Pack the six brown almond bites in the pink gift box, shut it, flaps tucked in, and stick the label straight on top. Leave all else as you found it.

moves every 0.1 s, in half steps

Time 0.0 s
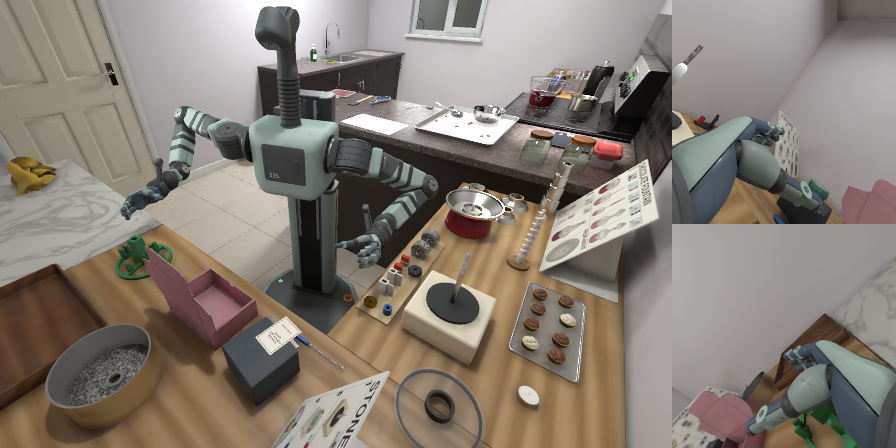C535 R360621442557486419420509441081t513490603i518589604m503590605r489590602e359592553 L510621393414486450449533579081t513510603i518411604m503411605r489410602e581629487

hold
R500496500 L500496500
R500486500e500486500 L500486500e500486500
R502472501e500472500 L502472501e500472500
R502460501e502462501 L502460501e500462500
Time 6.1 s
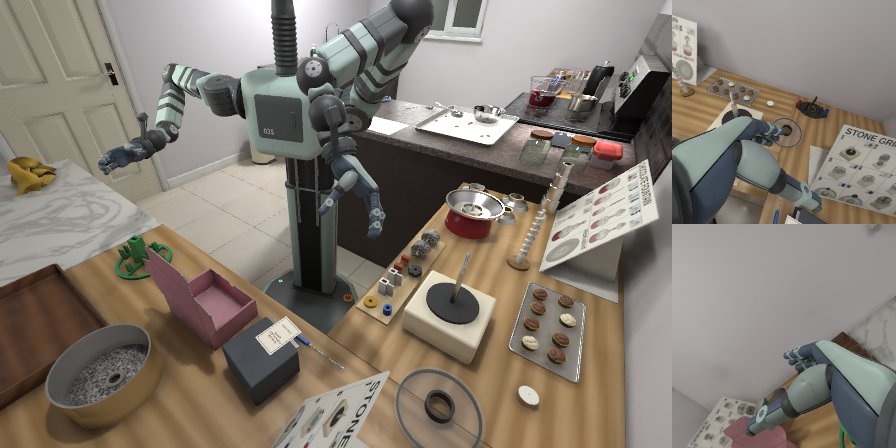C535 R360584442557486419420509441081t513490603i518589604m503590605r489590602e359556553 L506574356470559425408460506081t513510603i518411604m503410605r489410602e536504427

L490524535530480506500e452482506
L490524535528480505500e461492500
L493522531527482504500e472502491
L496518524521486505500e484504489
L500512514515490503500
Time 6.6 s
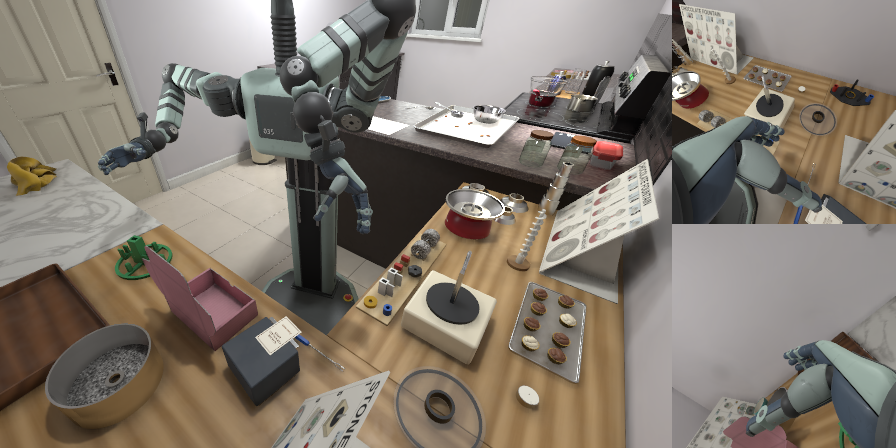C535 R360584442557486419420509441081t513490603i518589604m503590605r489590602e359556553 L504581365480576438412458478081t513510603i518411604m503410605r489410602e527502427

L502506508
hold
hold
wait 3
L504500501
L506500502
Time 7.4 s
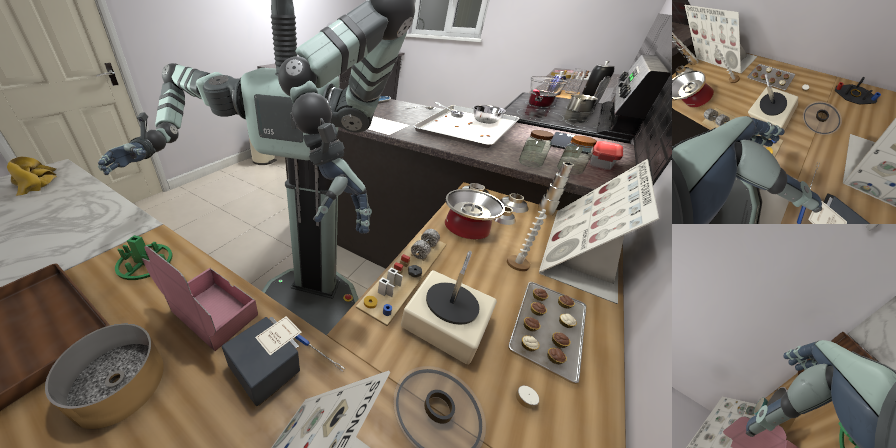C535 R360584442557486419420509441081t513490603i518589604m503590605r489590602e359556553 L504582365480577439412459477081t513510603i518411604m503410605r489410602e527502426

L506500502
hold
hold
hold
B500504495
B499512481
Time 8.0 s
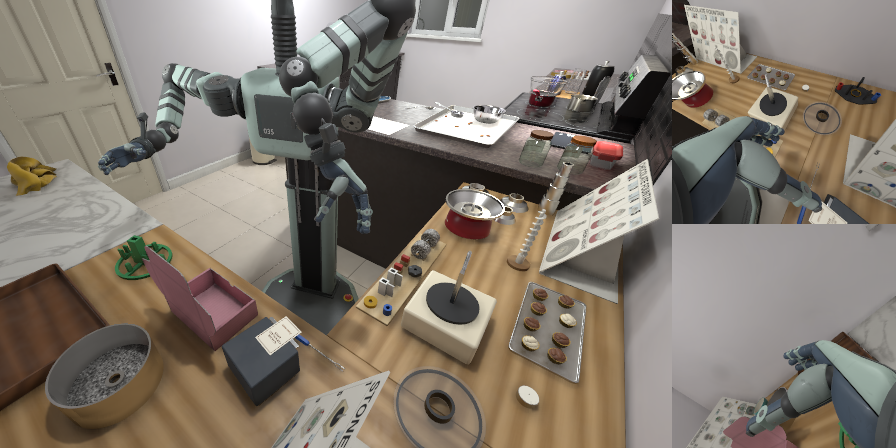C535 R360584442557486419420509441081t513490603i518589604m503590605r489590602e360556553 L504582365480577439412459477081t513510603i518411604m503410605r489410602e527502426

B498524463
B498534448
B498540440
B498540438
B498537443
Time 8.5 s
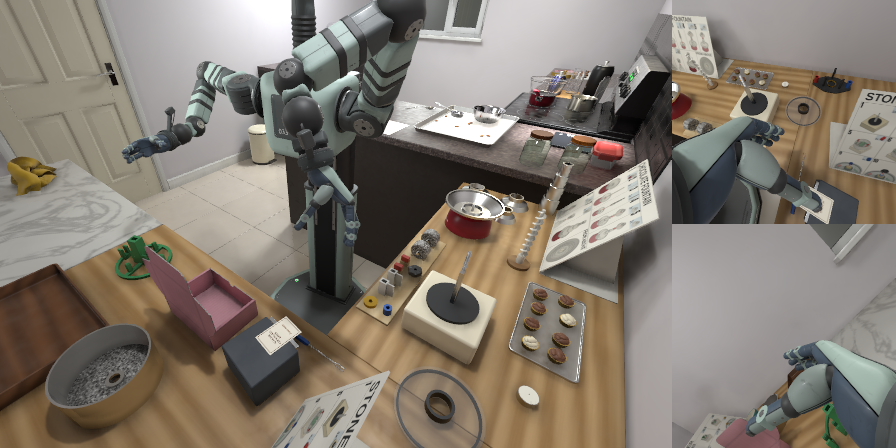C535 R369584459541486410410509458081t513490603i518589604m503590605r489590602e388556568 L495582356469577444409458494081t513510603i518411604m503410605r489410602e529502412

B499529454
B499519470
hold
hold
hold
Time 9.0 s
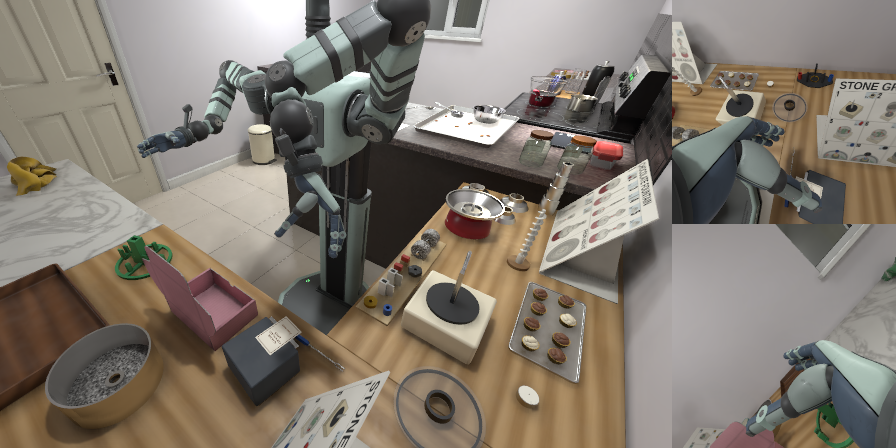C535 R373584467532486406406509467081t513490603i518589604m503590605r489590602e402556574 L489582352464577447409459503081t513510603i518411604m503410605r489410602e527502404

hold
hold
hold
hold
hold
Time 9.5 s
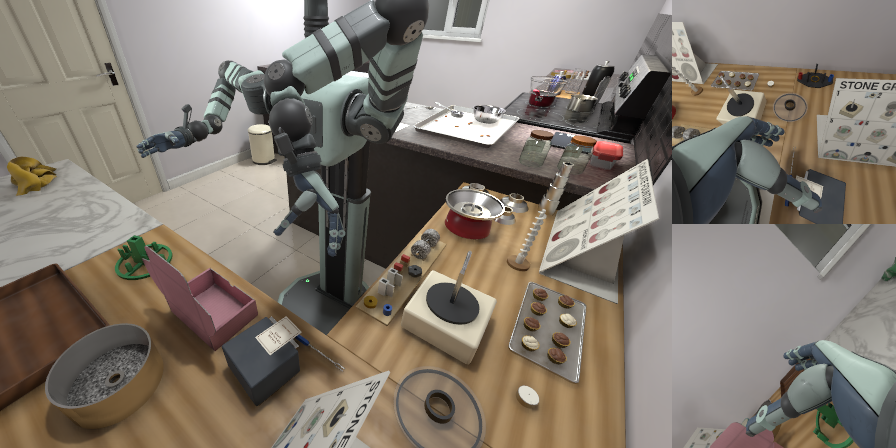C535 R372584467532486406406509466081t513490603i518589604m503590605r489590602e402556574 L489582352464577447409459503081t513510603i518411604m503410605r489410602e527502405

hold
hold
Li499500500m500507500r500502500
Li497500500m500525495r500521501
Li496500500m501545478r501546487
